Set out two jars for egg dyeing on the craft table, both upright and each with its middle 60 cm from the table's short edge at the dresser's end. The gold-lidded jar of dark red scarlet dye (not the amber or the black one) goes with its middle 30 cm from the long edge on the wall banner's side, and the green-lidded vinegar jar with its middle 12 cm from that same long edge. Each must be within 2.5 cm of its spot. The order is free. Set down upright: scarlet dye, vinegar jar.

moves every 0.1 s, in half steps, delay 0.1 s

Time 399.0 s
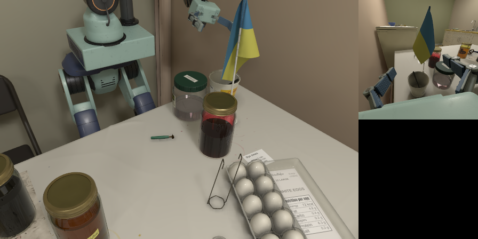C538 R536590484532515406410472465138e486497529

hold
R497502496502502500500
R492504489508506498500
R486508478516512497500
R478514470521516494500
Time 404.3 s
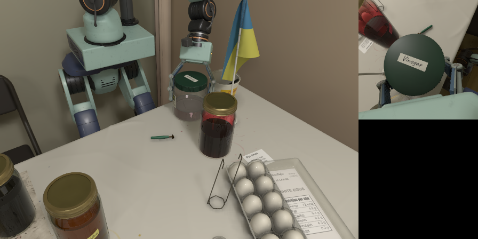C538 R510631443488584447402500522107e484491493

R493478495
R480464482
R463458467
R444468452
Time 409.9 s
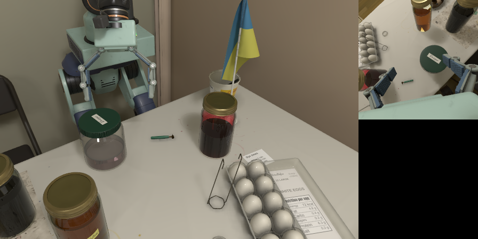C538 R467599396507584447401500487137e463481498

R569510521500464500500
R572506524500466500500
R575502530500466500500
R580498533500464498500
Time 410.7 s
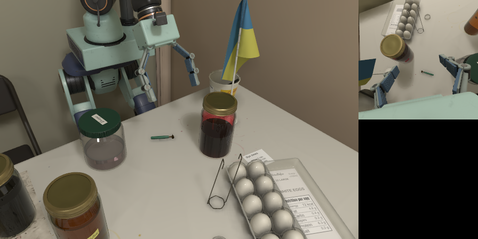C538 R500600409533584457421499438123e451478494

R575484520500472500500
R553492508500480498500
R531498500500488498500
R514500499
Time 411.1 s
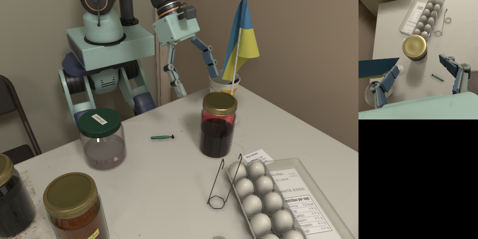C538 R514598413539585465434499425123e456479495

hold
hold
hold
R507514493
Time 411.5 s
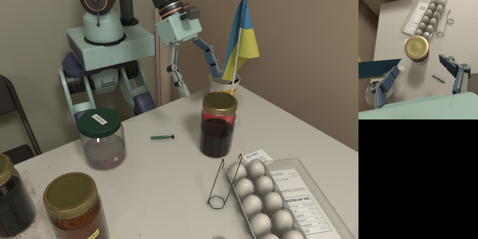C538 R516598413540585465435499424123e457479495

R515534483
R525556473502502500500
R533566469
R537572468
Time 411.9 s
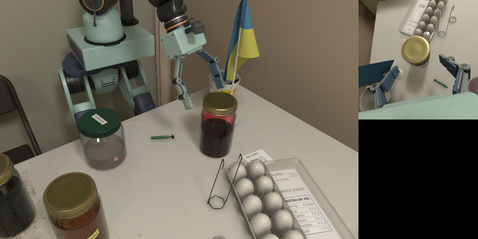C538 R520607408540585465434500425123e465482490

R535570471
R528558476
R522546479
R516530487
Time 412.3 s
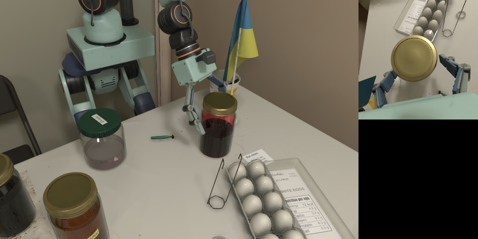C538 R526621403540585466434501425123e481492481

R511518492
R504506497
hold
R500500500
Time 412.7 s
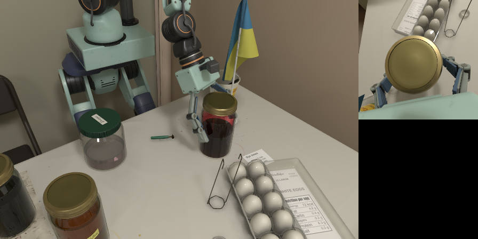C538 R528625401540585466434501425123e486496479

R500500500500500500460
R500500500500500500460
R500500500500500500460
R500500500500500500460
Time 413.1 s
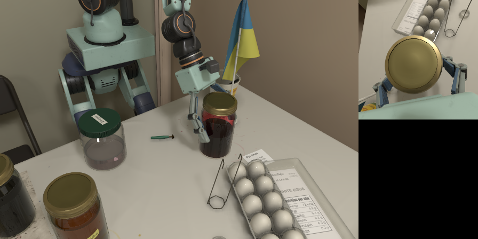C538 R528625401540585466434501425112e486496479

R500500500500500500460
R500500500500500500460
R500500500500500500490
R500500500500500500490
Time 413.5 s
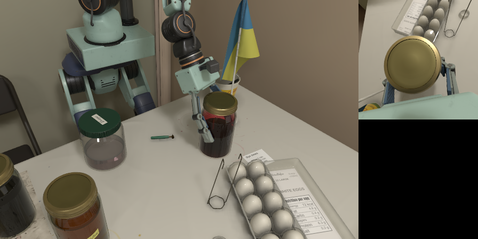C538 R528625401540585465434500425090e486496479

R500500500500500500490
hold
hold
hold
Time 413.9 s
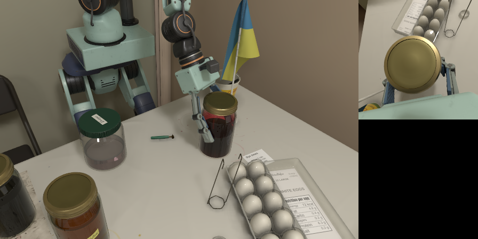C538 R528625401540585465434500425090e486496479

hold
R498492500
R495482497
R481466487
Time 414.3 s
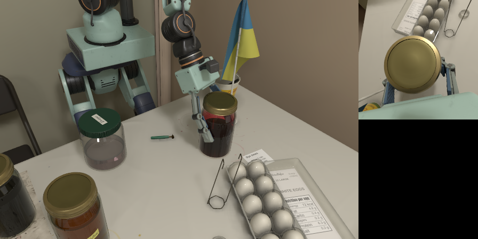C538 R528624401540585466434500425090e486496479

R465458478500502498500
R445462470500506498500
R433476462498506500500e482494491
R430490457498506500500e492502481
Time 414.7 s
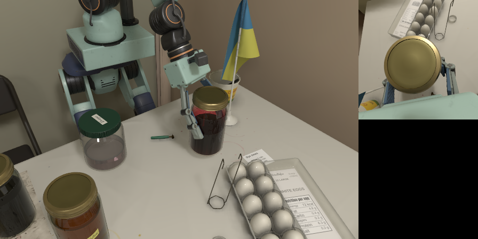C538 R519618396540585465432501426090e480492478

R432496454500510500500e491504473
R433496450500512500500e490506471
R435494448498512500500
R438496445498516502500
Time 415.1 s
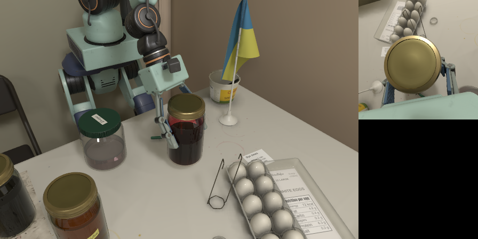C538 R504617385537585462428501431090e478492473

R442496442500518502500
R449494437498522500500
R452494432498526500500
R454494432498528500500
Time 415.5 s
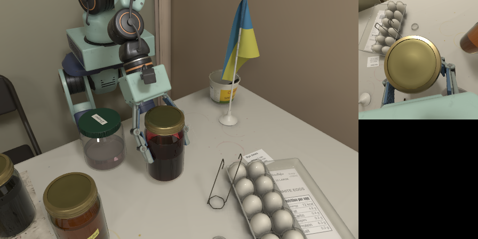C538 R492617371531585457418500443090e478496466

R456494433500526500500
R459494445500520500500
R463496458498514500500e507522476
R471498475498510500500
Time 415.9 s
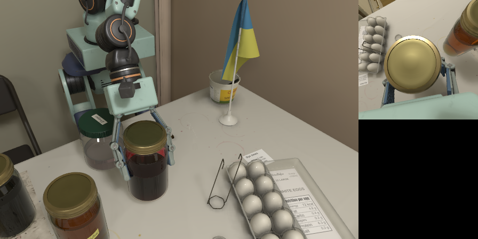C538 R483618358523585453410500457090e480501459

R481498485498506500500
hold
hold
hold
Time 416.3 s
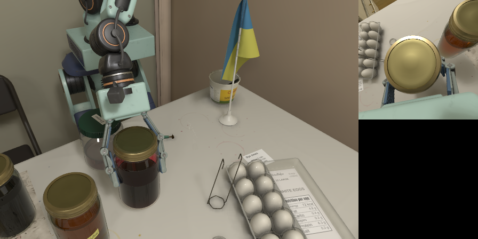C538 R480618355521585451408500461090e481503456

hold
R498506500
R498518502
R498522502
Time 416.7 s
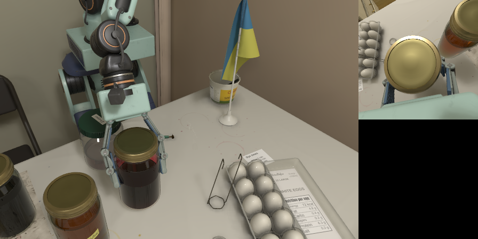C538 R480620355521585451408500461090e481503456

R498520502
R498514502
R500506502
R500500502502500500500
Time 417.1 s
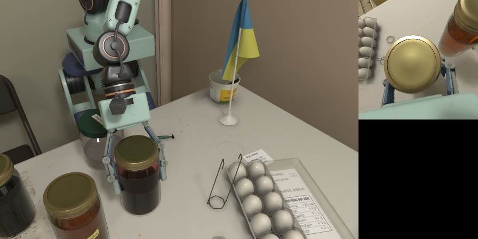C538 R480625355521585451408500461090e481506454

hold
hold
R498496502
R500500502500500500533
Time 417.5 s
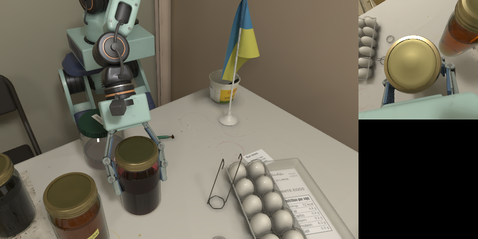C538 R480625355521585451408500461090e481506453

hold
hold
hold
hold
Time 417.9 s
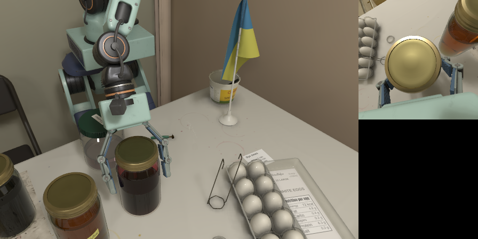C538 R480625355521585451408500461116e481506453

hold
hold
hold
R494488509
R488472523
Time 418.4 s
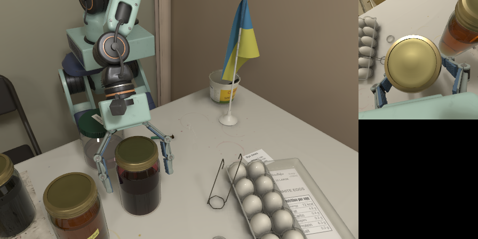C538 R480625355521585451408500461123e482506453

R483452540
R478438553
R475432560
R473432560500500500515
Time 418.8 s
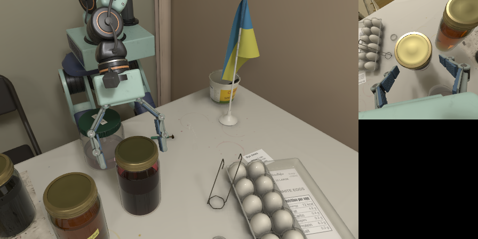C538 R476613364521584451408500461123e476497462

R474434556
R477442549502500500500e460460565
R485460536
R492476522
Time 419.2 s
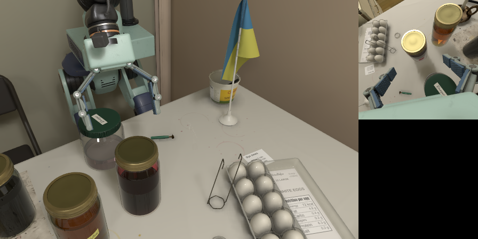C538 R471599376521584451408500461138e466485477

R496490509
hold
R500500500
hold
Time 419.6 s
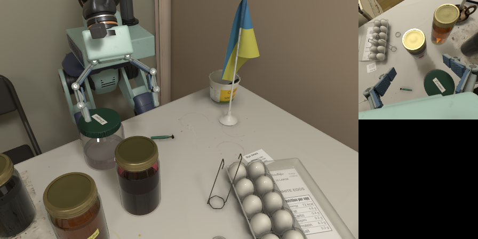C538 R470597378521585451408500461138e463483481

hold
hold
hold
hold
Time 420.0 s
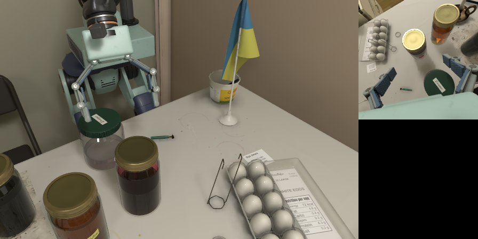C538 R470597378521585451408500461138e463483481

hold
hold
hold
hold
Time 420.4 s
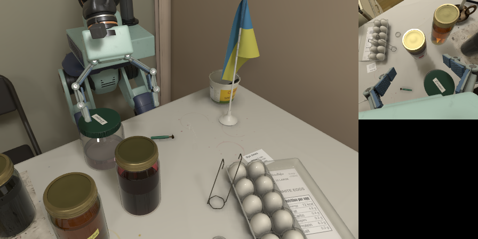C538 R470597378521585451408500461138e463483481

done
